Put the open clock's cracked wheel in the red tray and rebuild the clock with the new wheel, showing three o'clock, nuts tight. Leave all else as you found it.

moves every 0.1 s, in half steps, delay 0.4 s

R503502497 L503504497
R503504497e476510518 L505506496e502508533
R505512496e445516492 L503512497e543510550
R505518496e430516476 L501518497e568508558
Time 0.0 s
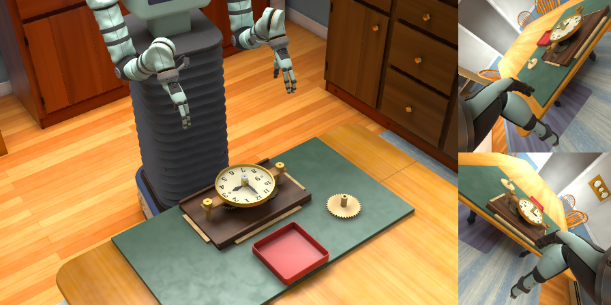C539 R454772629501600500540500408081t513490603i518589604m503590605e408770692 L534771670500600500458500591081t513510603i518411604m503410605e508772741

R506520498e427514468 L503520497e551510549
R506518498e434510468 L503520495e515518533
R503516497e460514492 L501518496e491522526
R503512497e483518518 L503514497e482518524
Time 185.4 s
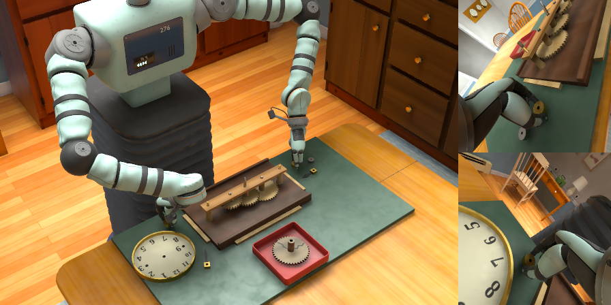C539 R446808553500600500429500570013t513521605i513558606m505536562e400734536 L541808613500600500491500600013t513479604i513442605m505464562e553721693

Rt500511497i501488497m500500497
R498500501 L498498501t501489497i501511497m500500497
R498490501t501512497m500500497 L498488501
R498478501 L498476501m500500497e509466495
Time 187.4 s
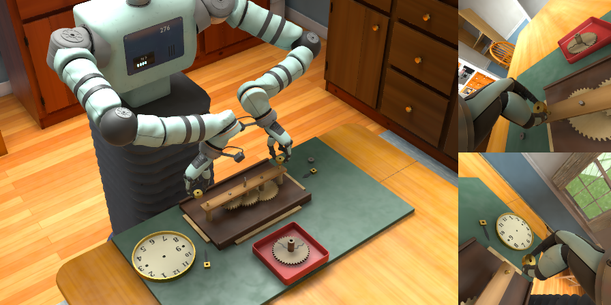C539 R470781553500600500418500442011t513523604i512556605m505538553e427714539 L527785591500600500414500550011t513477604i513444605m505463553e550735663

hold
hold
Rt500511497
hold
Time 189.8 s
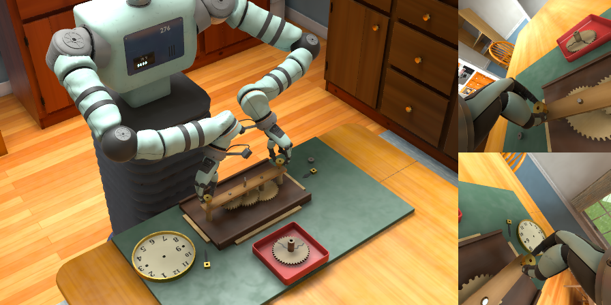C539 R475787554500600500435500424011t513523604i512556605m505538553e424731544 L527787591500600500414500550011t512477604i513444605m505463553e550736663

R498508501e501494497
hold
L498502501
hold
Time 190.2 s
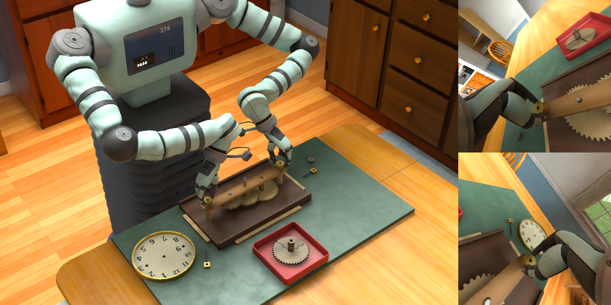C539 R475789554500600500435500424011t513523604i512556605m505538553e424732544 L527789591500600500414500550011t512477604i513444605m505463553e549737663

R498502501502506499500t500513496i503486495 L498502501500506500500t501488497i502513496
R498502501502546499500t500515496i503484495 L498502501500544500500t501486497i502514496
R498502501500588500500 L498502501500586500500t501486496i502515495
R498502501498604501500t502516495 L499502503500606500500e534418548
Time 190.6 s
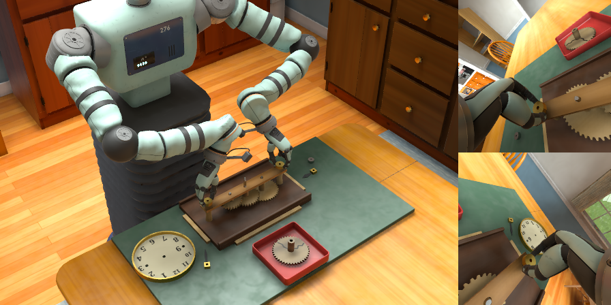C539 R475789554500600500435500424011t512523604i512556605m505538553e424732544 L527790591500600500414500550011t512477604i513444605m505463553e549737663

R498502501500606500500 L499502503500610500500
R496502501502606499500 L496504501501610502500
R496502499500602500500 L496502501501606502500
R497502499500578500500 L498500501498580501500e513420469
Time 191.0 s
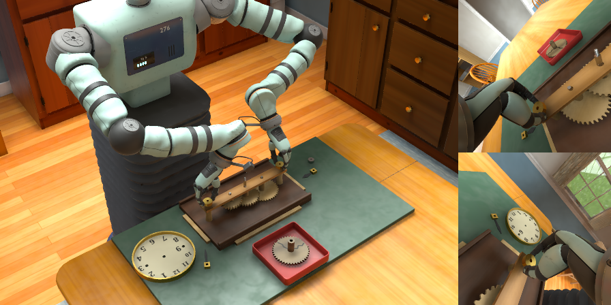C539 R475790554500600500408500460011t510523604i514555605m505538553e429727545 L527790591500600501443499582011t512477604i512444605m505463553e553731669

R498502501499554498500t504516495 L498502501498552501500
R496502501499542498500 L496502501501544502500
R496502501502540499500 L498502501501542502500
R498502501502542499500 L502502499499540498500
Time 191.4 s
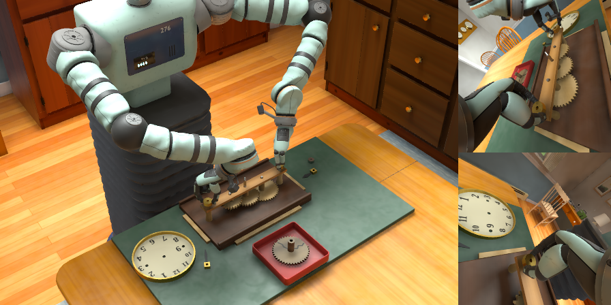C539 R475790553499600500407500536011t511523604i514556605m505538553e431723545 L527790591501600501520499598011t512477604i512444605m505463553e558714672

R496502501500560500500 L500502500501560496500
R496502501500582500500 L496502501502586499500
R498502501500596500500 L497502503501600504500
R497502499500604500500 L497502503499606503500
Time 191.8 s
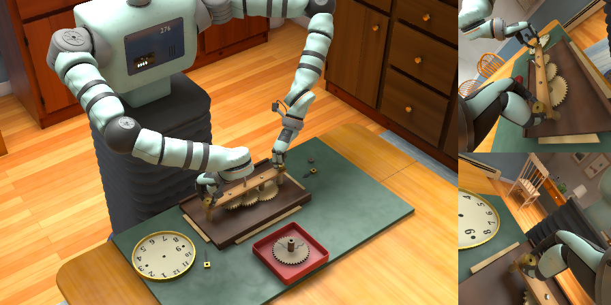C539 R475790554500600500425500566011t512523604i514556605m505538553e427723542 L527790591500600500551500586011t513477604i512444605m505463553e559701663

R496502499499608498500e408498468 L496502501498610501500e482524428
R496502501499608498500 L496502501500610500500
R496504501499606498500 L496502501502610499500
R496504501499608498500 L497502503501610497500e468502418
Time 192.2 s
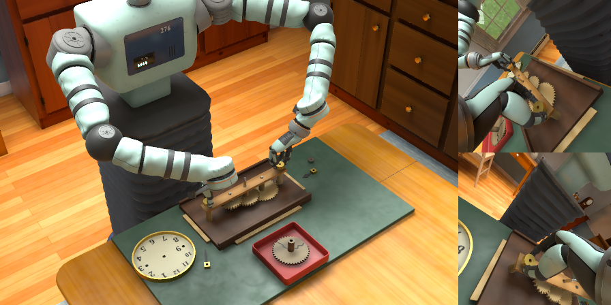C539 R475790554499600500480500598011t512523604i514555605m505538553e416725537 L527790591500600500593500538010t514476604i512444605m505463553e558710660

R496502499499604498500 L499500503501604497500
R496502501499594498500 L499500503501598497500
R495504506502590499500t503515496e463516503 L498502501499596498500
R498504507502596499500e457570524 L499502503501600497500
